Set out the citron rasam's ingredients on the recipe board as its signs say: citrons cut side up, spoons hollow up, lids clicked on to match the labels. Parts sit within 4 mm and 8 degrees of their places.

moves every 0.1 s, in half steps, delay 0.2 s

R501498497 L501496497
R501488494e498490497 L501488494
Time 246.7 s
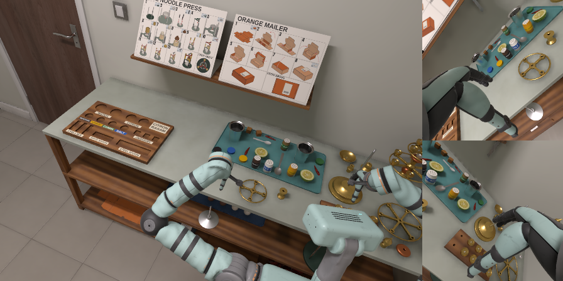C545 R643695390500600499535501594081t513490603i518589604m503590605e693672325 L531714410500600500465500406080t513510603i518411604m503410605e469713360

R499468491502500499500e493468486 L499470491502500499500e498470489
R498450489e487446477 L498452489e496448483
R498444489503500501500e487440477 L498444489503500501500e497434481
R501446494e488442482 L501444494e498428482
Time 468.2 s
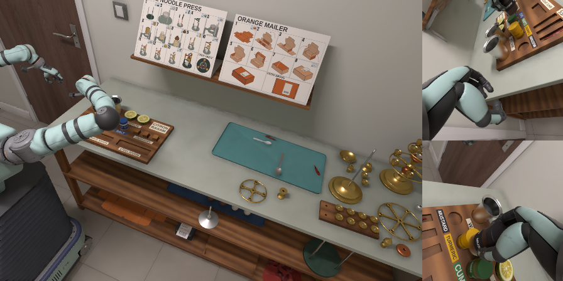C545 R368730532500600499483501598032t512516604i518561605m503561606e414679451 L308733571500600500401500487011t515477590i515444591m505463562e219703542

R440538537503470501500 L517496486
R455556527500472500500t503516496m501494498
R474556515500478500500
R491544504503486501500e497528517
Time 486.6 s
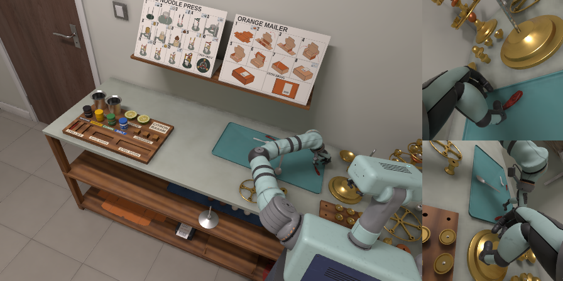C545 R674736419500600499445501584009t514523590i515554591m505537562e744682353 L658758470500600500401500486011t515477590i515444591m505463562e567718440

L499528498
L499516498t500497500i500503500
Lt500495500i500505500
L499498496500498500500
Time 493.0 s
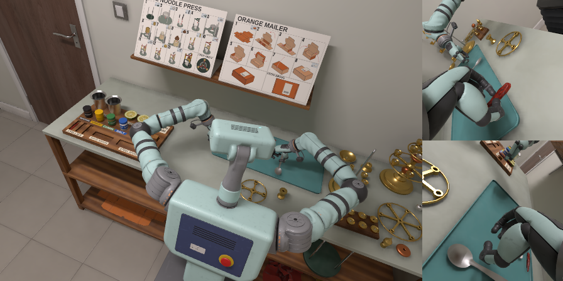C545 R607752473499600499410500543010t514523591i515555592m505537563e645703394 L525740483500600500407500536003t515473591i515453592m505462554e440709461

hold
R499496498
hold
R499502498
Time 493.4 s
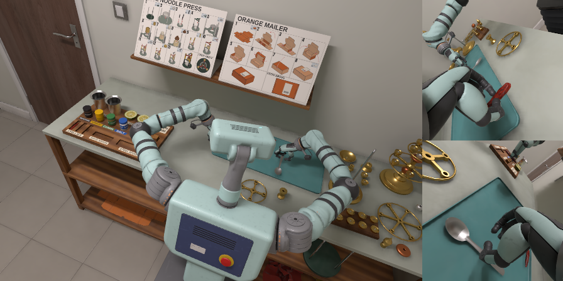C545 R610753475500600500408500538010t514523591i515555592m505537563e643705396 L525740483500600500407500536003t515473591i515453592m505462554e440709460

R501520497
R502538496500502500500
R502544496
R501540497
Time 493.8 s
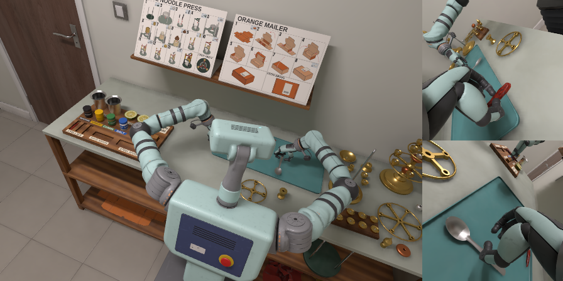C545 R610757475500600500408500538010t514523591i515555592m505537563e643708396 L525740483500600500407500536003t515473591i515453592m505462554e440709460

R501528497
R499518498t500503500i500497500
R499506498t500505500i500495500
Ri500494500
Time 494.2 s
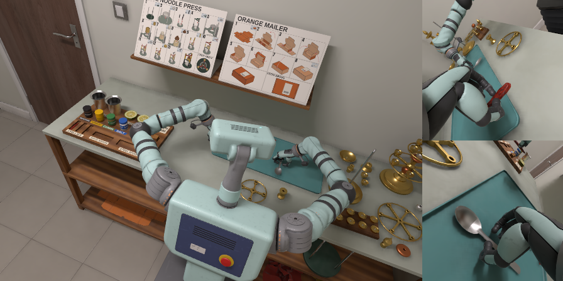C545 R611765475500600500408500539010t514524591i515555592m505537563e642712396 L525740483500600500407500536003t515473591i515453592m505462554e440709460

Ri501494500
Ri501494500
Ri501494499
Rt500502499i500494499
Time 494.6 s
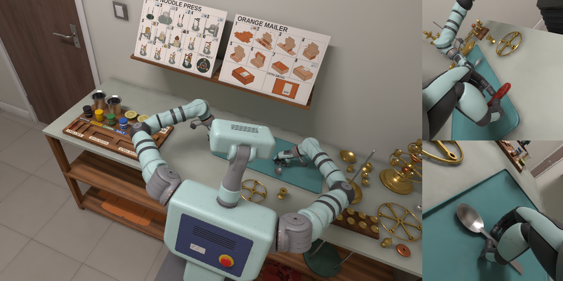C545 R611765475500600500408500539001t514528591i515548592m505537563e642712396 L525740483500600500407500536003t515473591i515453592m505462554e440709460

Rt500504499i500499499
Rt500502499i500498499m500500499
R499494496t501503498i501496497m500500497e497494507
R498478497500502500500
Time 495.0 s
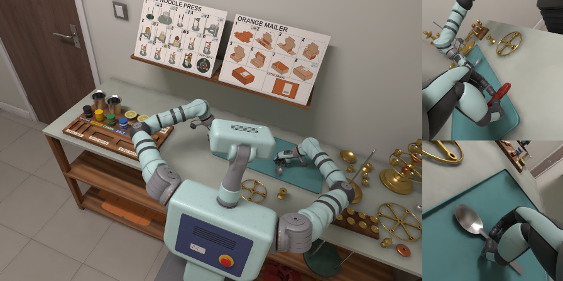C545 R611765475500600500408500539000t514529591i515546592m505537563e642712396 L525740483500600500407500536003t515473591i515453592m505462554e440709460

R494462494500510500500t501504498i501495498m500500497
R483464485500528500500m500500497
R472474475500548500500 L501496497
R468480473500558500500m500500497
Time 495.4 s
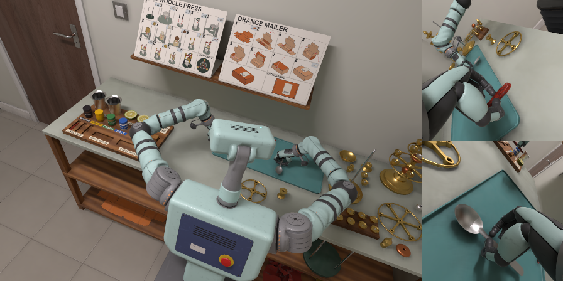C545 R609760473500600500413500548000t515528591i516545592m505537559e645707393 L525740483500600500407500536003t515473591i515453592m505462554e440709461

R468484473500562500500
R468484473500562500500
R466484474500562500500m500500498
R469486475501562502500
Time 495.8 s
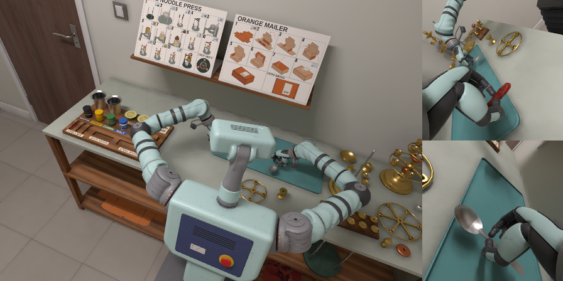C545 R602757468501600500443501582000t515528591i516545592m505537556e649697386 L525740483500600500407500536003t515473591i515453592m505462554e441709461

R469486475501562502500
R470486476500562500500
R469484478500564500500e479480530
R467484476501562502500e474478536
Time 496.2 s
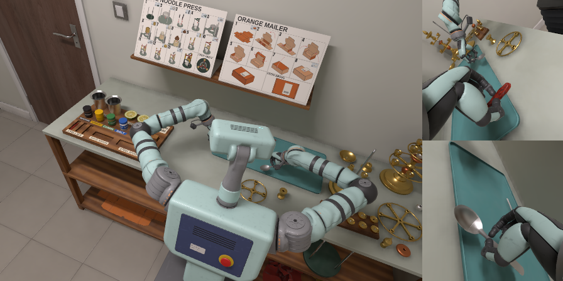C545 R596755463500600499480501598000t515528591i516545592m505537555e648691387 L525740483500600500407500536003t515473591i515453592m505462554e441709461

R466484474501558502500
R471488478500548500500
R479490483500534500500
R490494488500518500500
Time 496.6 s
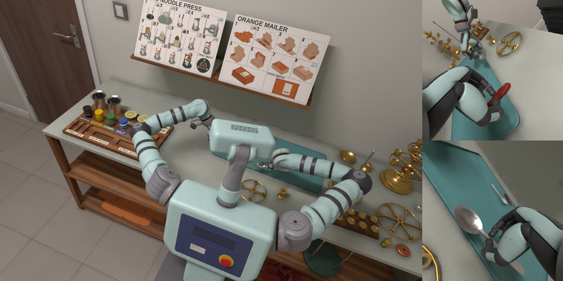C545 R588752458500600500528500596000t515528591i516545592m505537555e642686395 L525740483500600500407500536003t515473591i515453592m505462554e441709461

hold
hold
hold
hold
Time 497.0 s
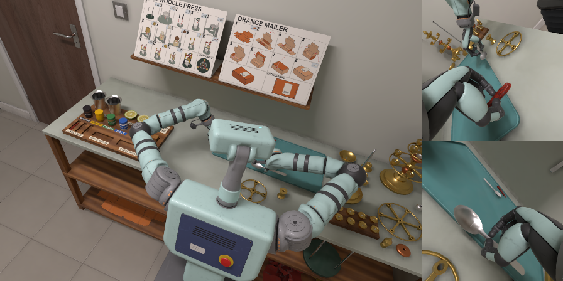C545 R587752456500600500535500594000t515528591i516545592m505537555e640685397 L525740483500600500407500536003t515473591i515453592m505462554e441709461

R499496498500502500500 B499503500
B498509500
B497516500
B496523500
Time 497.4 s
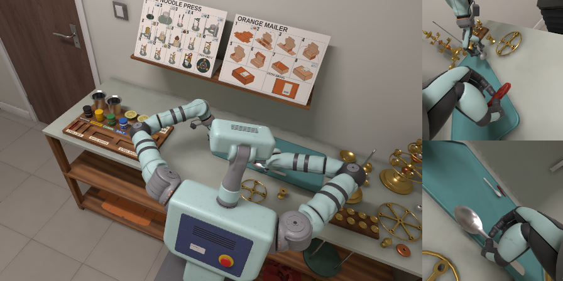C545 R585752456500600500536500593000t515528591i516545592m505537555e638685397 L523740483500600500407500536003t515473591i515453592m505462554e439709461

B495529500
B494535500
B493540500
B492545500
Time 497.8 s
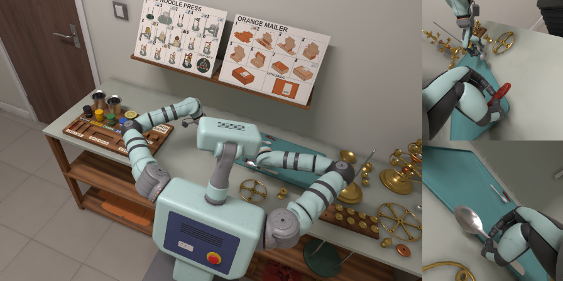C545 R571752459500600500536500593000t515528591i516545592m505537555e626685400 L509740486500600500407500536003t515473591i515453592m505462554e427709463

B491550500
B490555500
B490559499
B489562499
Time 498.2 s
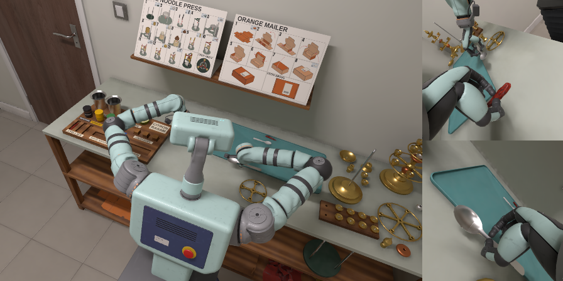C545 R548752464500600500536500593000t515528591i516545592m505537555e604685404 L486740490500600500407500536003t515473591i515453592m505462554e405709467

B488565500
B488567500
B488569500
B488570500
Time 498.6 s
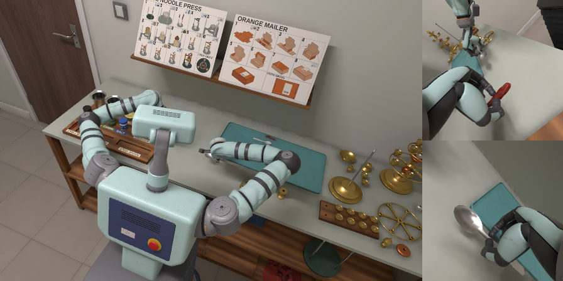C545 R519751469500600500536500593000t515528591i516545592m505537555e576685409 L457740496500600500407500536003t515473591i515453592m505462554e377709473

B487571500
B487570500
B488570500
B488568500
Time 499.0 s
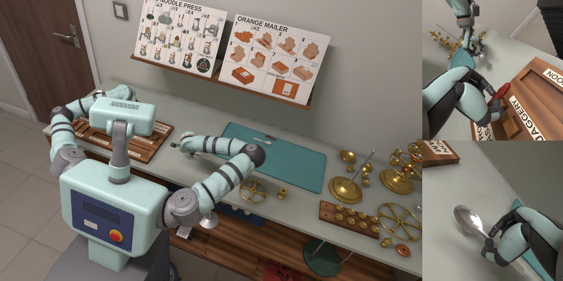C545 R492752475500600500536500593000t515528591i516545592m505537555e545685415 L430740502500600500407500536003t515473591i515453592m505462554e346709479

B488566500
B489563500
B490560499
B490557499
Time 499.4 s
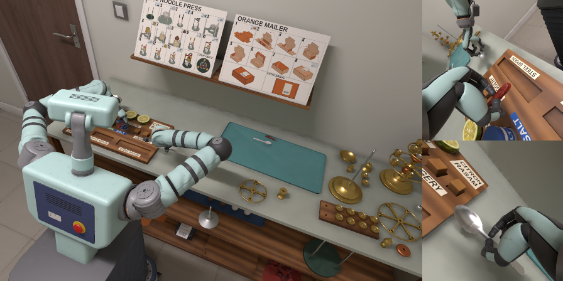C545 R459751481500600500536500593000t515528591i516545592m505537555e515685421 L397740508500600500407500536003t515473591i515453592m505462554e316709485

R503498498 B490553500
B491548500
B493542500
B494537500
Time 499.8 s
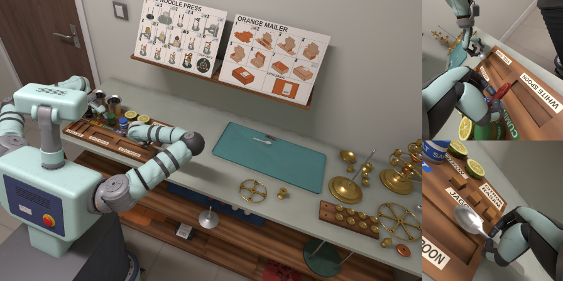C545 R439751485500600500537500593000t515528591i516545592m505537555e492685425 L377740512500600500407501537003t515473591i515453592m505462554e293709490

B494531500
B495525500
B497519500
B498513500
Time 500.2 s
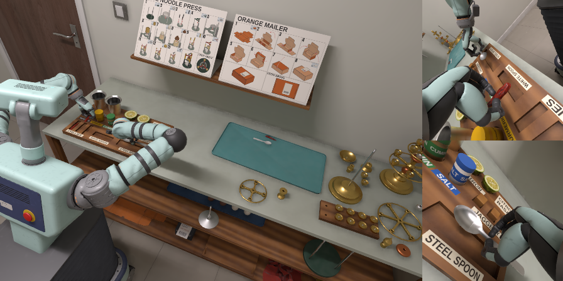C545 R424751488500600500537500593000t515528591i516545592m505537555e478685428 L362740515500600500407500537003t515473591i515453592m505462554e279709493

hold
hold
hold
hold
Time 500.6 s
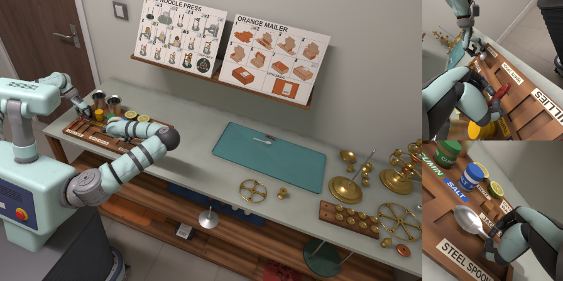C545 R422752489500600500537500593000t515528591i516545592m505537555e475685429 L360740516500600500407500537003t515473591i515453592m505462554e276709494

hold
L496514498
L496534498500502500500
L494552499500506500500
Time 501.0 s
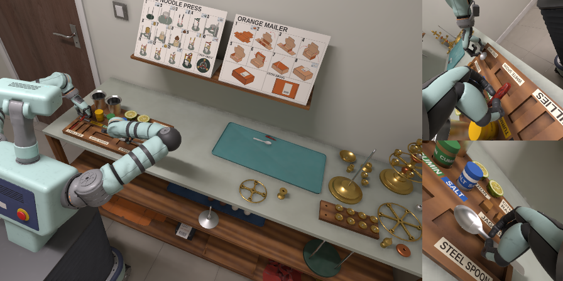C545 R422751489500600500537500593000t515528591i516545592m505537555e474685429 L360743515500600500407500537003t515473591i515453592m505462554e276709493

L493562500500506500500
L494558499
L496548498
L499532498
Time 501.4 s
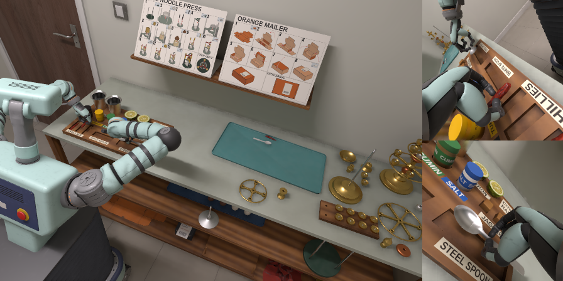C545 R422752489500600500537500593000t515528591i516545592m505537555e474685429 L359755516500600499408500540003t515473591i515453592m505462554e275717492

L501520497
L501514497
L501512497
hold
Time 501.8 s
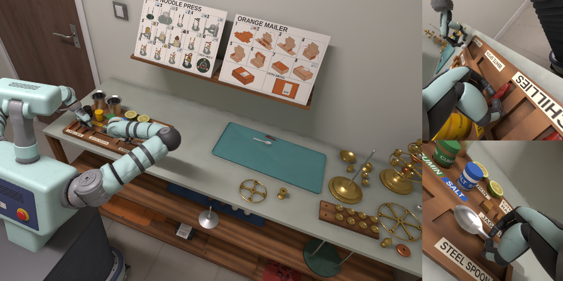C545 R422751489500600500537500593000t515528591i516545592m505537555e475685429 L358761516500600499408500540003t515473591i515453592m505462554e275720491

hold
hold
Lt500498499i500502499
Lt499500500i500501500
Lt500501500i500499500
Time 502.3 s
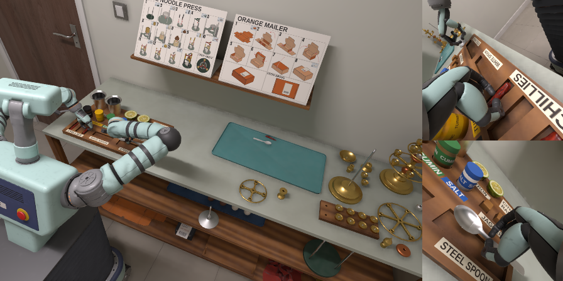C545 R422751489500600500537500593000t515528591i516545592m505537555e474685429 L359762516500600499408500540003t515473591i515453592m505462554e275720491

Rt500504498i501495497m500501500 Lt500502500i500498500
Lt501503500i500497500
L499494498t500505500i499492500m500501503
L501478497500498500500t500503500m500501506
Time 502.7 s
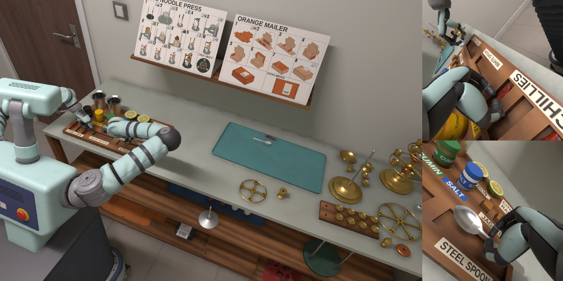C545 R422752489500600500537500593000t515528591i516545592m505537554e474685429 L359762516500600499408500540005t515474591i515451592m505462554e275720491

L503458498500492500500m500501506
L512440504500474500500m500500505
L524434508501454502500t500499500m500500503
L540442514501444502500m500500502
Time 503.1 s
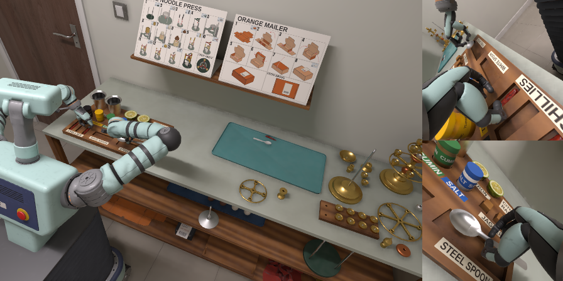C545 R422752489500600500537500593000t514528591i516544592m505538554e474685429 L360754516500600500405500531011t515477591i514444592m505463560e274716492

L552456521500442500500t500500499
L559470524502442499500t500501500m500500501
L561480524502442499500
L560486523502442499500
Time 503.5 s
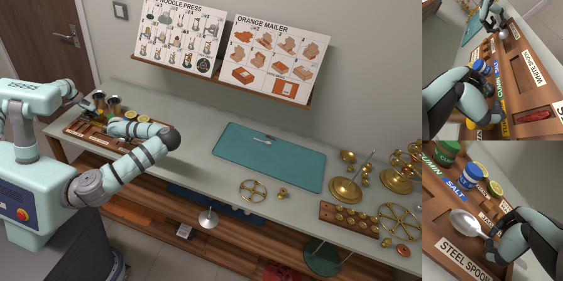C545 R422752489500600500537500593000t514528591i516544592m505538554e474685429 L370745521499600500401499488010t515477590i514444592m505463562e279709495

L562488522502440499500
L564488525502440499500
L565488527502442499500
L565488527501444502500
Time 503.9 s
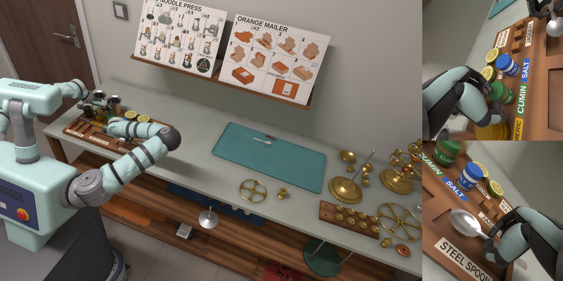C545 R422751489500600500537500593000t514528591i516544592m505538554e474685429 L384742527499600499416499446011t515477591i514444592m505463562e292705499

L564490525501446502500
L554492520503456501500
L540492514503468501500
L522494507502484499500
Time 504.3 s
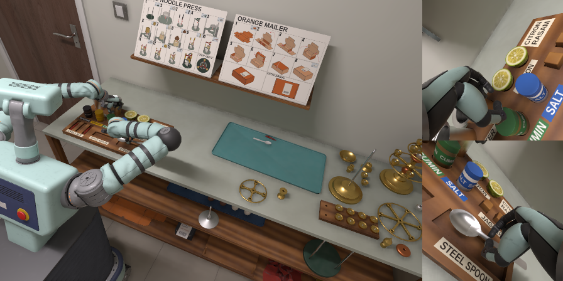C545 R422752489500600500537500593000t514528591i516544592m505538554e474685429 L398740533499600499445499416011t515477591i514444592m505463562e310702501

hold
hold
L499496498501500502500
hold
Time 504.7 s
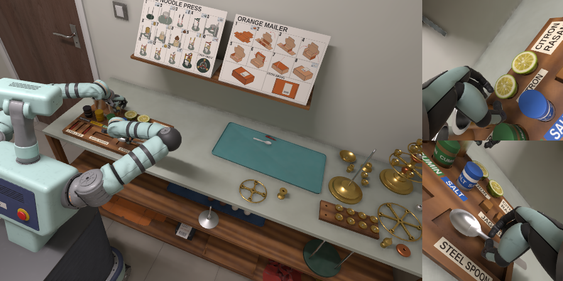C545 R422751489500600500537500593000t514528591i516544592m505538554e474685429 L400740534500600500449500414011t515477591i514444592m505463562e314701501

hold
R497508499502506503500 L498498497
R494518502503512508500
R491528501504514509500
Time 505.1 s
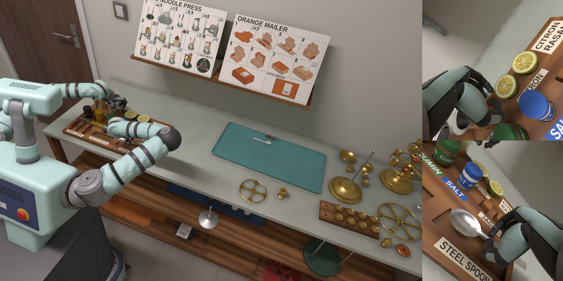C545 R422752489499600501538500592000t514528591i516544592m505538554e474685429 L400740534499600500449499414011t515477591i514444592m505463562e315701501

R494532502505514508500
R497528499
R498520497501502502500
R499516498
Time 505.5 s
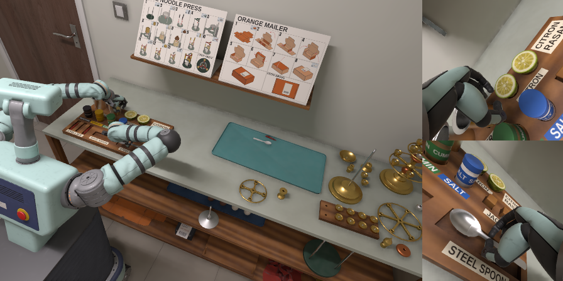C545 R421759490494600503546500589000t514528591i516544592m505538554e474690431 L400740534499600500449499414011t515477591i514444592m505463562e315701501

R499514498
hold
R499500498
hold
